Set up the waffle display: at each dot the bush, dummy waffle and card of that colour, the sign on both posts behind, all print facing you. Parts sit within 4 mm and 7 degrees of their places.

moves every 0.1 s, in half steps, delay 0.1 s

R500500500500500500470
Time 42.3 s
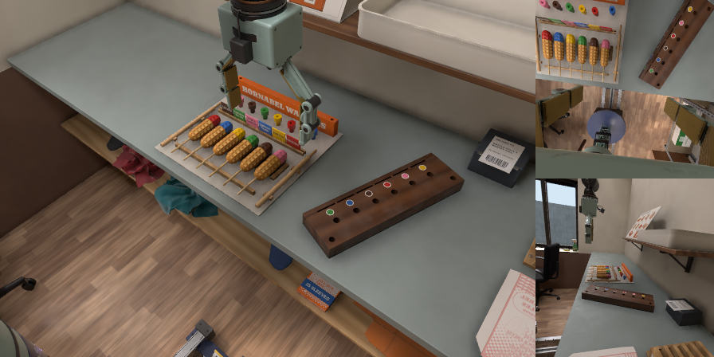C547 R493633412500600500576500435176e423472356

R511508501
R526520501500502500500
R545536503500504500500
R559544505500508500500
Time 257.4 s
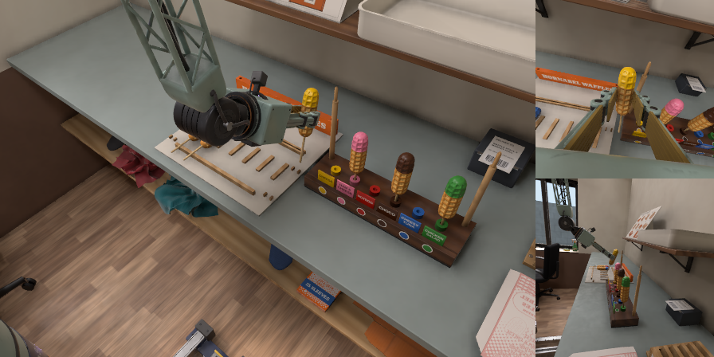C547 R515654442555549568579496439037e452498371

R564498461531504479500
R557514467525504483500
R547530473521504488500
R527536484
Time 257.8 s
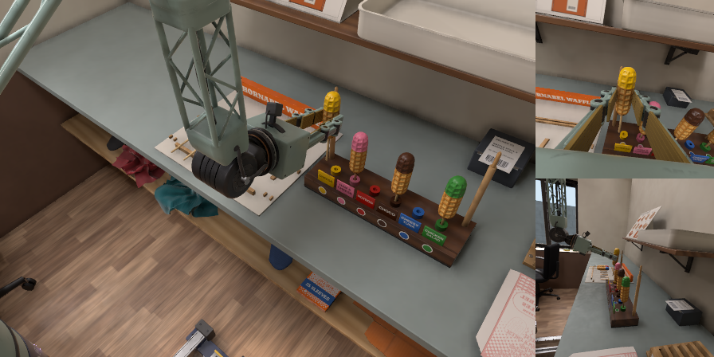C547 R527655435561529574577499437037e470515368

R511534494
R502520501501502498500
hold
hold
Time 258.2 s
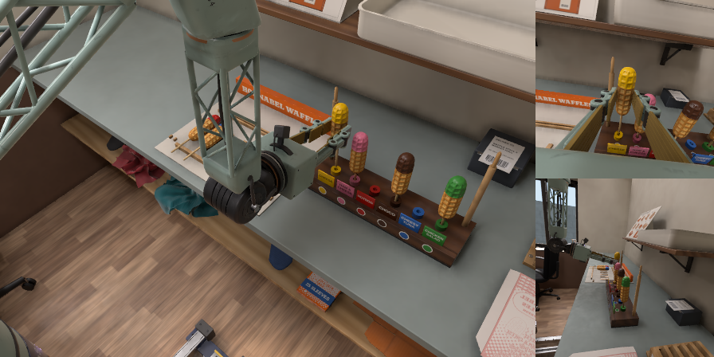C547 R530660433562524574577500436037e475521369

hold
R500508500
R500514500
R500514500
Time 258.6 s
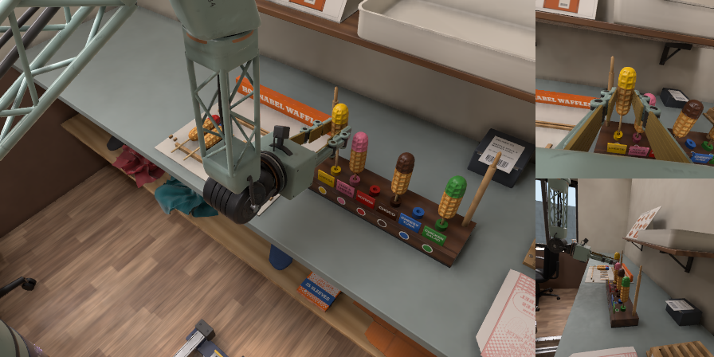C547 R529661433562524574577500436037e475523370

R500510500
R500508500
R500508500
hold
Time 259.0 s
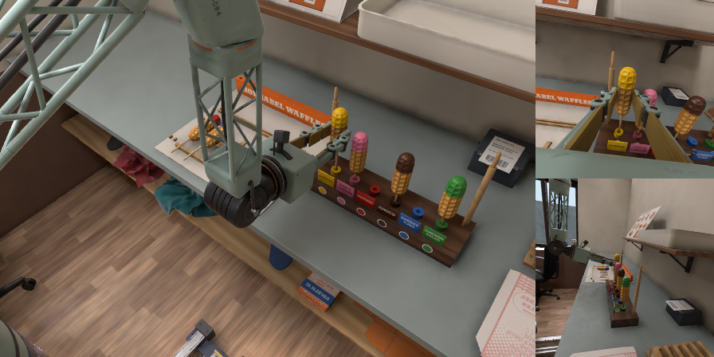C547 R529663433562524574577500436037e477525371

hold
hold
R500512500
R500522500
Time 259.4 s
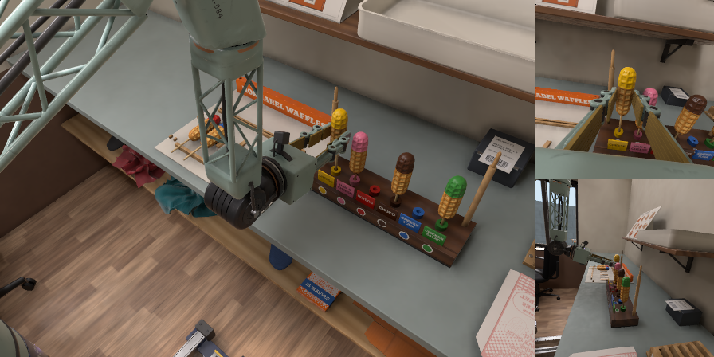C547 R529664433562524574577500436037e477525371

R502530501
R500532500
R500530500
R500524500
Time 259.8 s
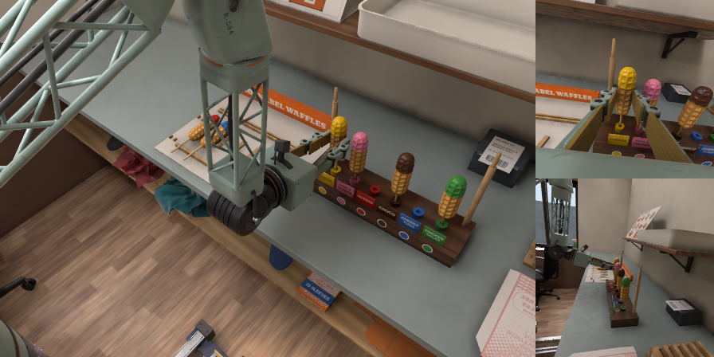C547 R529671433563524574576500436037e480532373

R500516500
R501510498
R501508498
R500504500
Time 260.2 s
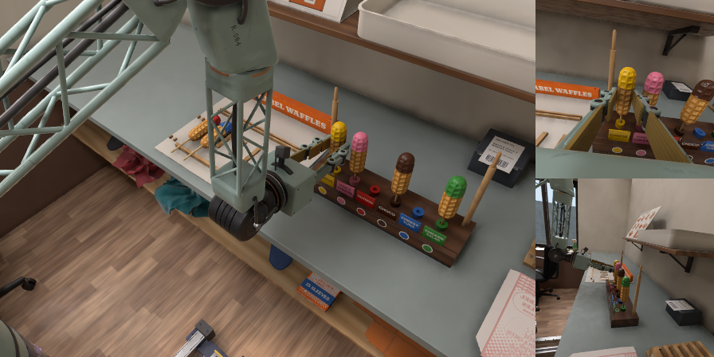C547 R530674433562524574577500436037e482535373

hold
hold
R500500500500500500510
R500500500500500500505
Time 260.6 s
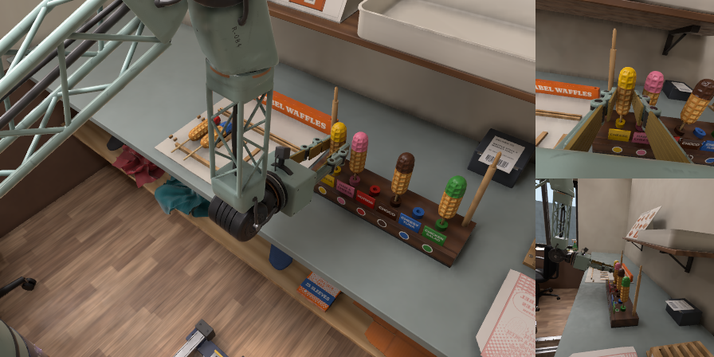C547 R529674433563524574576500436037e482535374

hold
hold
hold
hold
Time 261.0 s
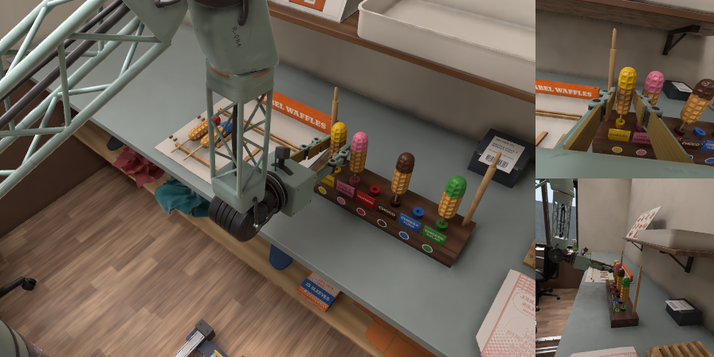C547 R529674433563524574576500436042e482535374

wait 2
R488492483
R473482468
R460476462498500504500
R452480471494498508500
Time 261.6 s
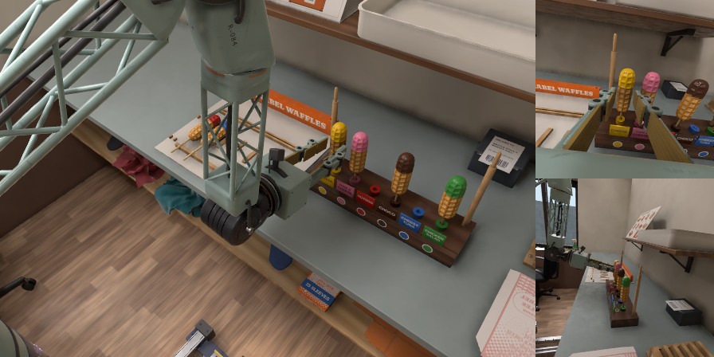C547 R524671428563525574576500435042e481532371

R436486500487496514500
R422498531479492521500
R419506551474492523500
R425510554471492524500
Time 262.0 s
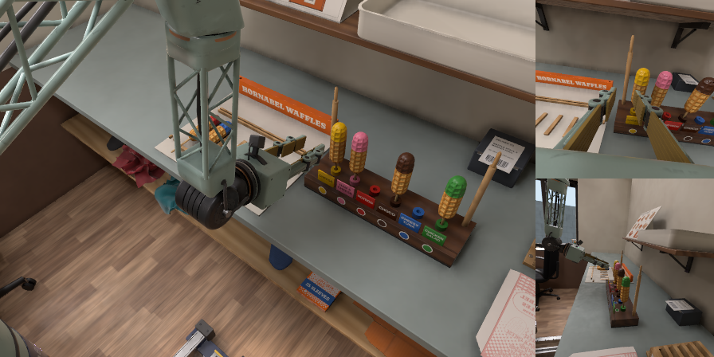C547 R510670432555541572579502438042e468517375

R427510559469492525500
R429510560467492524500
R426508561467494524500
R426510561467496524500
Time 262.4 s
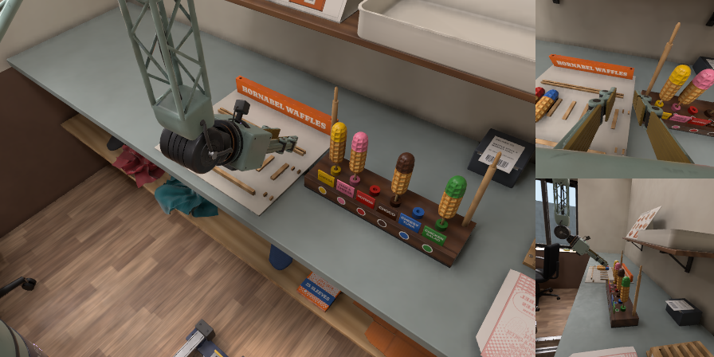C547 R496672444545561565581503442042e452504380

R423510564465496524500
R423510564465498524500
R423510564466500522500
R425510563466500522500
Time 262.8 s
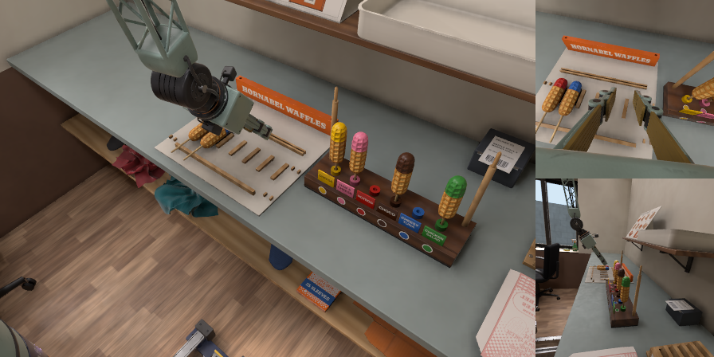C547 R478674460531583546581502442042e427493390

R425514563466500522500
R426512561467502520500
R424514560469504519500
R421516558468504518500
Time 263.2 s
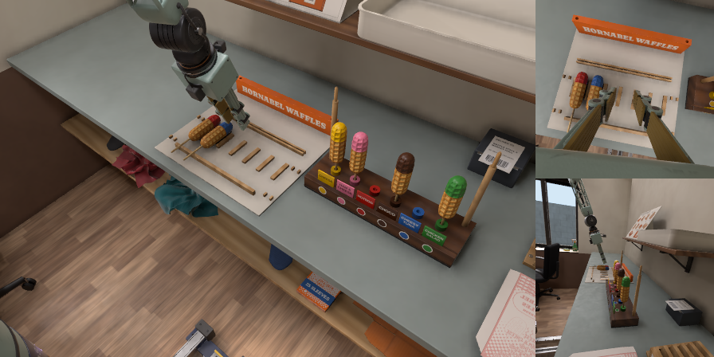C547 R463676473518595524580500440042e416495401

R422516561468506518500
R426512561470508517500
R427516559470506517500
R430522558472506518500
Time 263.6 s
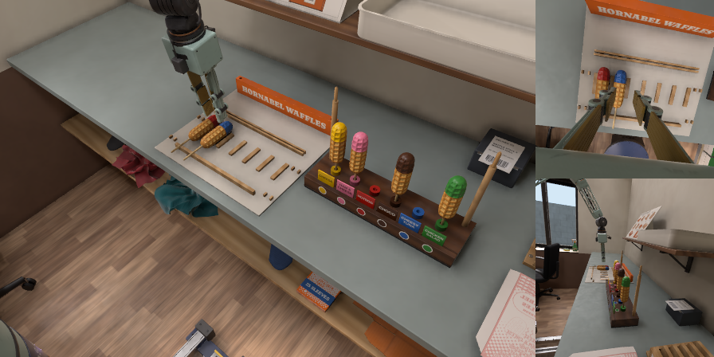C547 R446679487506600500577495436042e408506416

R440532550478504514500
R455538537484502510500
R474538519490500507500
R490534507
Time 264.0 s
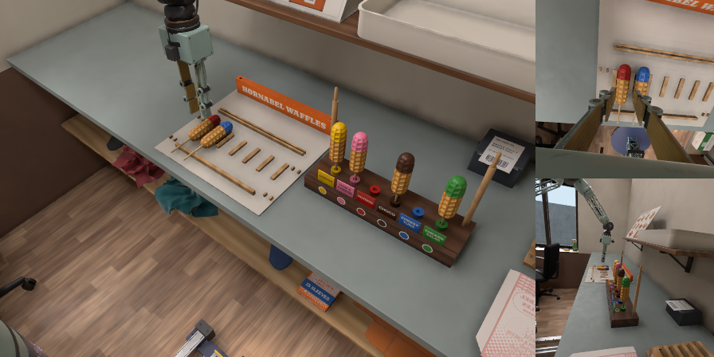C547 R436686495499599485576491436042e406520429

R500520500501502503500
hold
R503500499502500501500
hold
